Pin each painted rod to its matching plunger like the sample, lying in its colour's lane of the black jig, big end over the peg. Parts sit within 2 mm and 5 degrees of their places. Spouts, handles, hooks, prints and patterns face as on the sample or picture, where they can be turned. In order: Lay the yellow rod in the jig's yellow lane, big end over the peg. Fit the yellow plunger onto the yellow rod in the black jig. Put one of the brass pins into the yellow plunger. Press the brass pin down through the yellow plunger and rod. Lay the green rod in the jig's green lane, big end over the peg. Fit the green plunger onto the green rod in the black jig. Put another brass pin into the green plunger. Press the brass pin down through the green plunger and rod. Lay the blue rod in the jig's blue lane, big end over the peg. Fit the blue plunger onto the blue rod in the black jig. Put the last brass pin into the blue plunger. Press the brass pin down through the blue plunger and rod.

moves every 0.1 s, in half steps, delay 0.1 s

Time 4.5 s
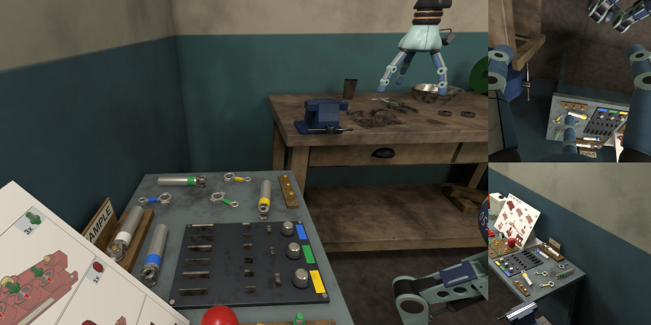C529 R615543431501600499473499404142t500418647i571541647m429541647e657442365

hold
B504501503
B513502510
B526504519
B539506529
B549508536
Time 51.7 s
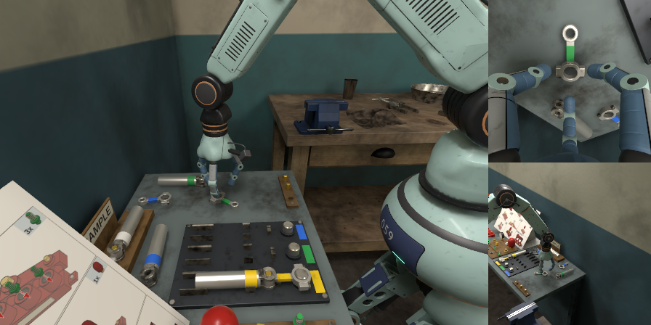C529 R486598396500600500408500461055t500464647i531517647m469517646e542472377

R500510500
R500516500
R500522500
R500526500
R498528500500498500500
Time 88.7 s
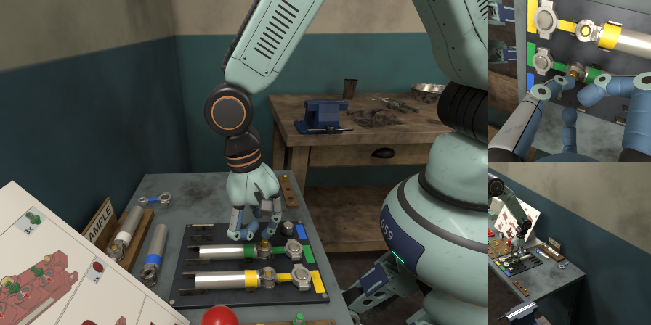C529 R513594346530595491409532526009t500500646i517510608m484509608e546466356

R500518500
R500522500
R500524500
R500524500t500499501
R500520502
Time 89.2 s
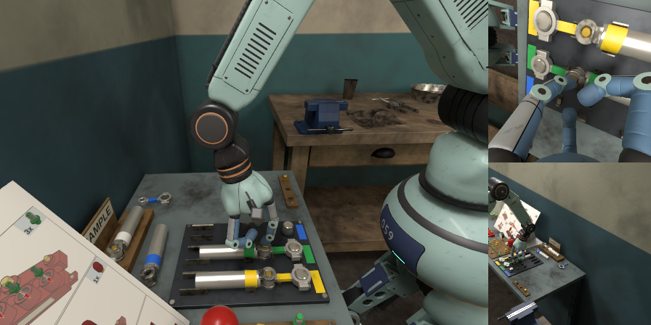C529 R513598345535593490410536525010t500501646i517510608m484509608e543470356

R500520502
hold
R498520500
Rt500499502
Rt500499502
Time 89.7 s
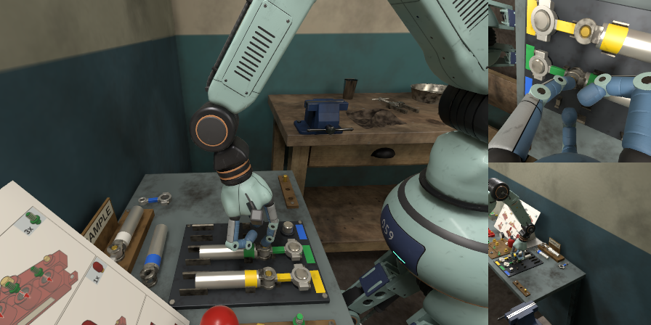C529 R513598346535593490410536525009t500500646i517510608m484509608e542470356

hold
R500518500t500499502
R502510500
R502500500503500508500t500499502
R504486499507500519500
R506474499508500531500
R508468499511500539500t500501499
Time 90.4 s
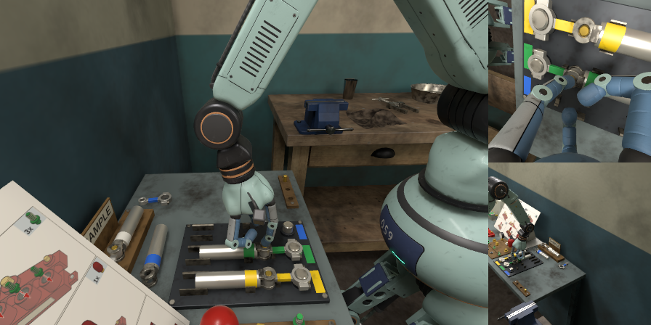C529 R513596346526596493407527526010t500499648i517510608m484509608e549464355

R508472497511500537500
R504480497508500529500
R502490498504500518500
hold
R500500500500500502500
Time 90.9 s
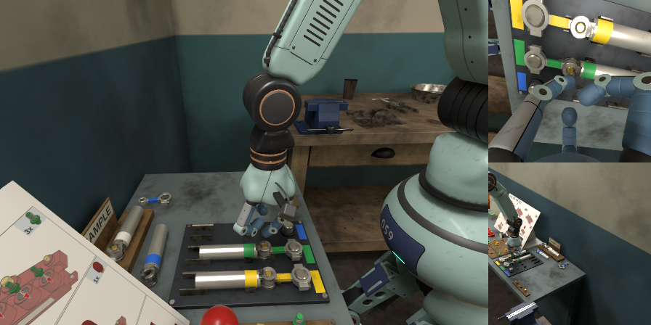C529 R513591345500600500404500527009t500500647i517510608m484509608e560456354

hold
R500500500
Rt500496501i501500504m499501504
Rt500476507i508505521m492505521
Rt500450508i529517537m471517537
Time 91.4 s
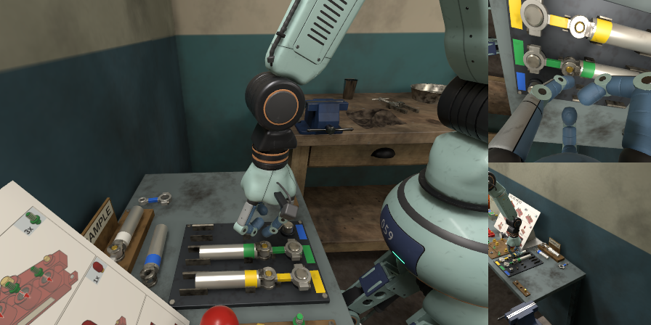C529 R513591345500600500404500527016t500493649i518510615m482510615e561455354

Rt500433500i543525533m457525533
Rt500442493i545526517m455526517
Rt500465491
Ri514508498m486508498
hold
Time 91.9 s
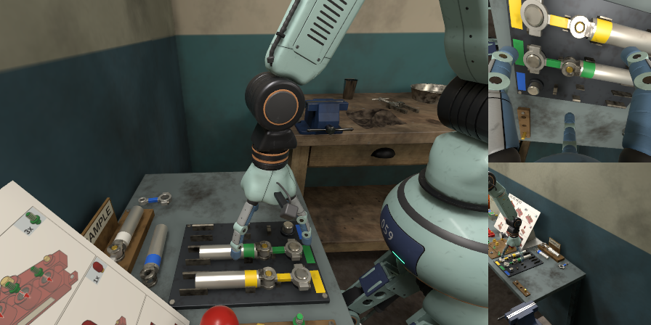C529 R513591345500600500404500527142t500419647i569540647m431540647e560456354

hold
R491500507500498500500t500512500i490494500m510494500
R478500517500496500500t500514500
R458500532500492500500t500512500i490494500m510494500
R440500547500488500500t500507500i491495500m509495500
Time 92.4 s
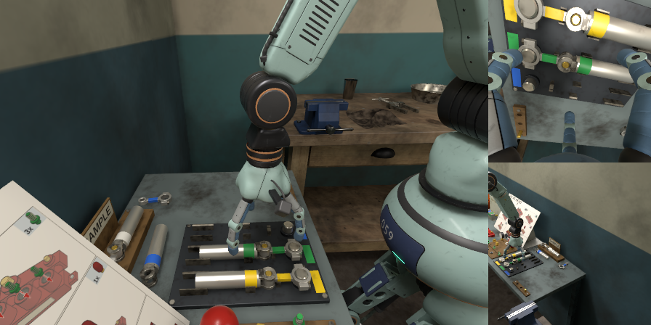C529 R508591349500600500403500524122t500432647i560535647m440534647e558457356

R425500559502486500500t500505500i490494500m510495500
R416500564502484500500t500505500i490494500m510495500
R410500567500482500500t500505500i490494500m509495500
R410500567500482502500t500507500i490494500m509494500
R411500569502482502500t500508500i490494500m510494500
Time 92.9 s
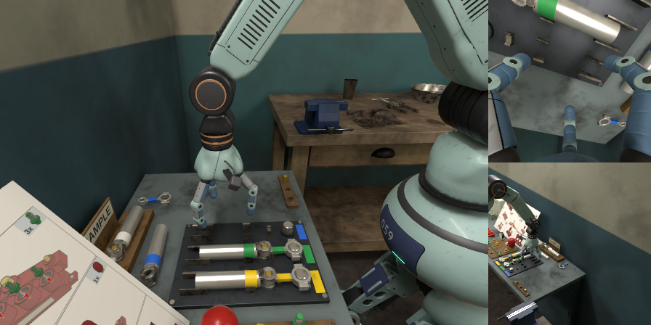C529 R486591366501600499400501508095t500440647i546526647m454527647e546466363

R412500567502484502500t500508500i490494500m510494500
R410502567500484502500t500508500i490494500m510494500
R411502569500482502500t500508500i495497500m509495500
R412500567500482502500t500509500i495497500m505497500
R416502564502484502500t500512500i496498500m504498500
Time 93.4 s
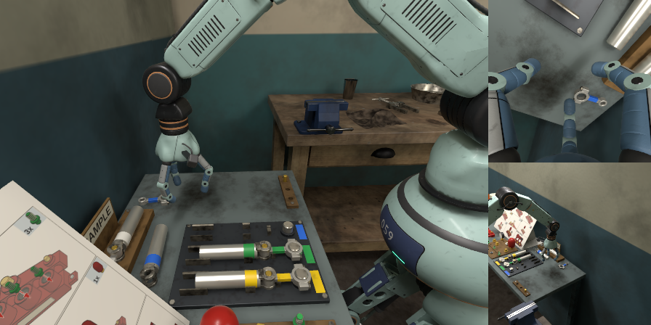C529 R461591385501600499400501492067t500453647i534520647m467519647e533482372

R427510555502486502500t500504500i498499500
R442518544500488502500t500508498i487493496m512493496
R461524528t500505500i499500500m501500500
R480528515502496502500t500509498i491495497m508495497
R491524505t500501500i505503501m495503501
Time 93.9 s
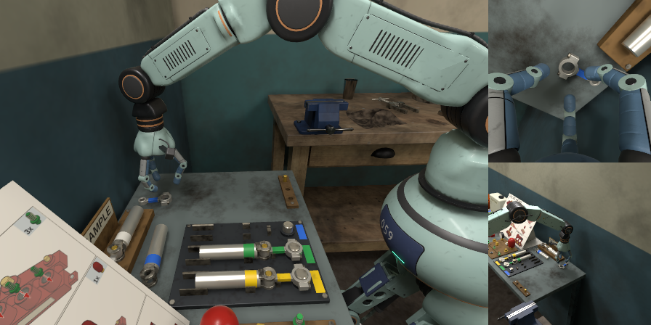C529 R448597395501600500401501483049t500465646i527516646m473516646e525499378

R498516500i504502501
R500508500t500498501
Rt500499501
hold
hold
R500506500
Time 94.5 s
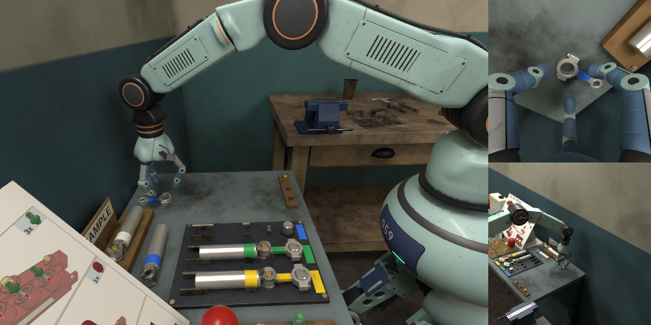C529 R447599395500600500402500483055t500464647i531518647m469518646e525500378

R500514500
R500522500
R500530500498498500500
R500532500
R500530500
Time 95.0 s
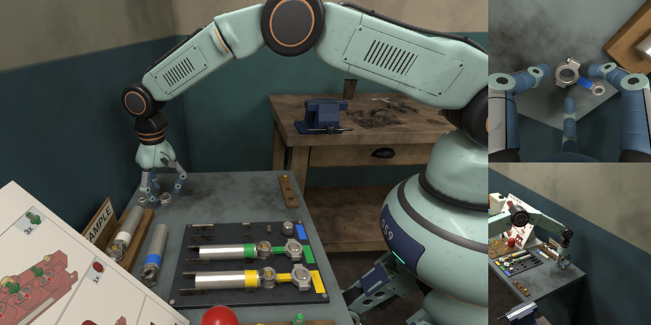C529 R447605395500600500402500482055t500464647i531518647m469518646e523504378

R500520500
R500512500
hold
hold
Rt500505500i496498500m504498500
hold
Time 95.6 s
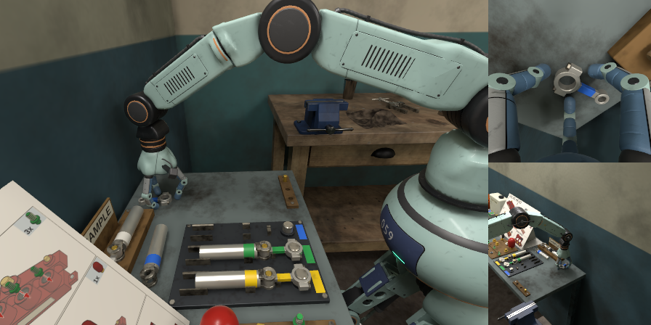C529 R447608395500600500402500482055t500464647i531518647m469518646e523505378

Rt500505500i496497500
Rt500505500i496497500m503498500
Rt500505500i496497500m503498500
Rt500505500i496498500m503498500
Rt500505500i496498500m503498500
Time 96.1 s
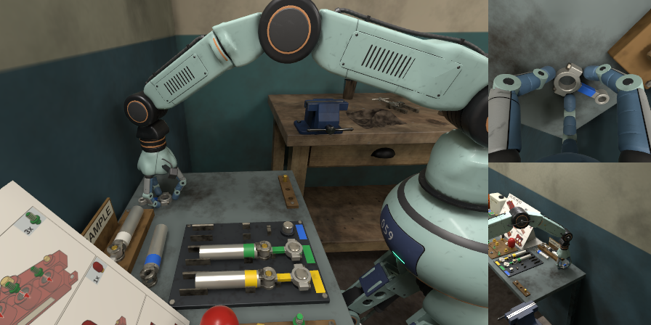C529 R447608395500600500402500482040t500472647i524514647m475515646e523505378

Rt500505500i496498500m503498501
Rt500500499i499500500m503498501
Rt500499499m504497500
Ri501500500m505497500
Rt500502500i498498499m502499499
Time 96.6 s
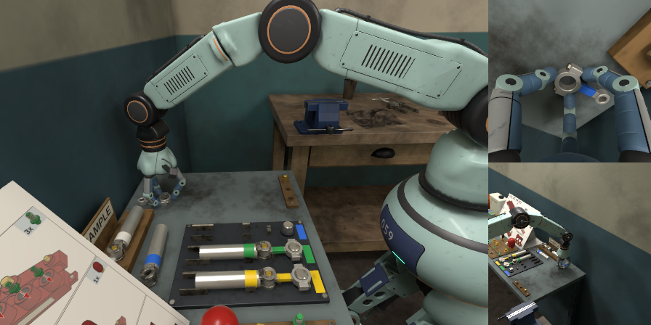C529 R447608395500600500402500482036t500473646i522513647m479512647e523505378

Rt500508498i492494497m507496497
Rt500513495i485491493m513492493
Rt500515494i483489492m516489492
Rt500515494i486490493m513490493
Rt500515494m513489493
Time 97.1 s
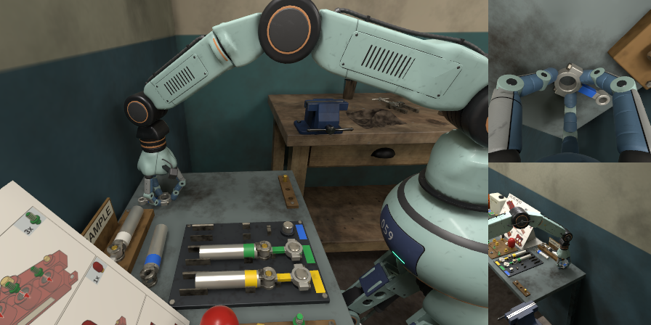C529 R447608395500600500402500482028t500475646i517512645m483511645e523505378

Ri487490493
Ri488489493m512489493
R500498500
R500492500
R500480500
R500462500
R502446500
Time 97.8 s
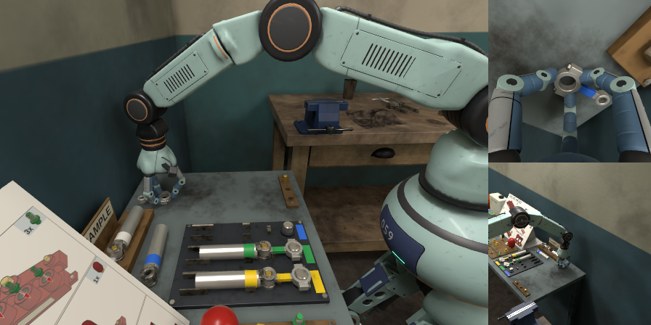C529 R447605395500600500402500482028t500475646i518511645m483511645e524503378

R512440496i488488493m511488493
R523442491
R546458480500502500500
R569474470502504498500
R588488464502504498500i490488493
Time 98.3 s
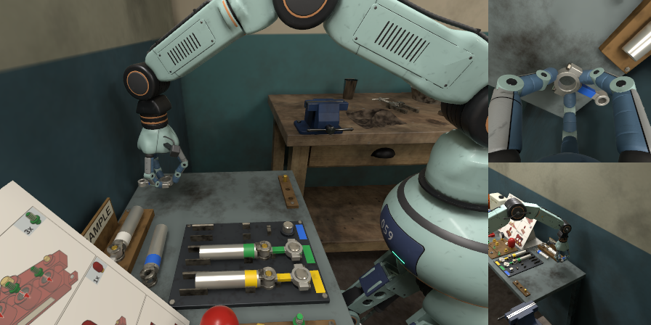C529 R455592392500600500401500483028t500474646i517511645m482510645e531486375

R595498458500506500500
R601502456
R603502455500504498500i490488494m510488494
R603502457499506496500
R603502457500506498500
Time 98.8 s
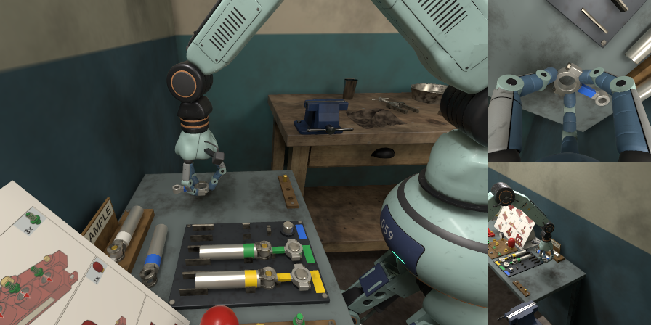C529 R482591381499600501401500487028t500474646i518511645m482510645e546467369

R603502455500506498500
R603502455500506498500
R603502455500506498500
R601504458
R591508461498504498500i491487494m509488494
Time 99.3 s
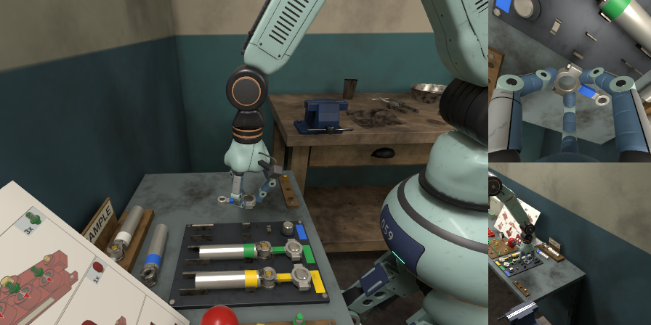C529 R510591369500600501400500493028t500474646i518511645m482510645e560456363

R580512467498504498500
R559518476500504498500
R536522485
R517522492
R504518497t500517493i492488494m508488495
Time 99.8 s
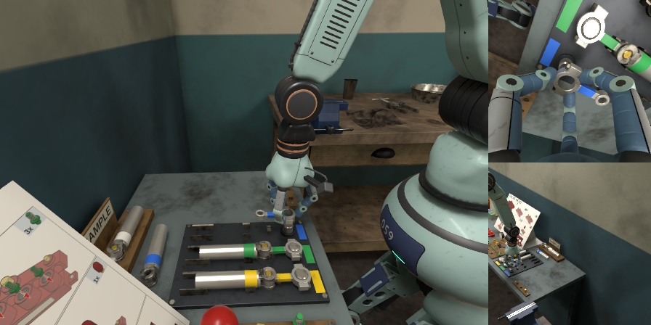C529 R527596362500600501400500496028t500474647i518510645m482510645e562454361

hold
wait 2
R500500500
hold
hold
R500502500500500498500
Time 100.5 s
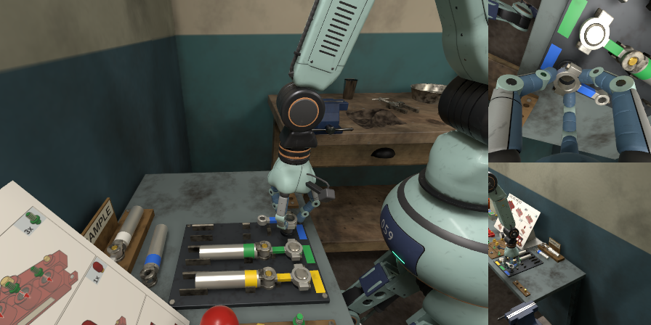C529 R527598362501600501400501495028t500474647i518510645m482510646e561455361

R498506500i493487495m507488495
R498510500502500498500
R498512500
R500516500
R500516500
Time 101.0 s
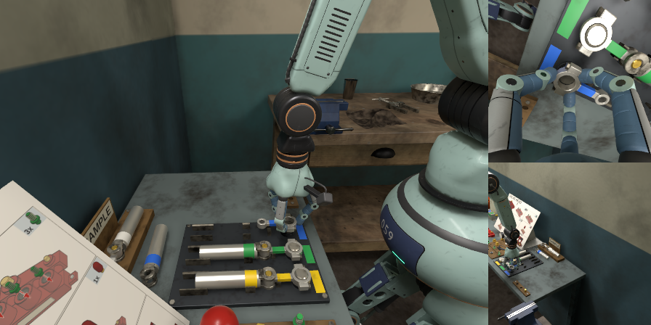C529 R527601362502600501400502495029t500474647i518510646m482510646e558457361

R500516500
R500512500
R500508500
hold
hold
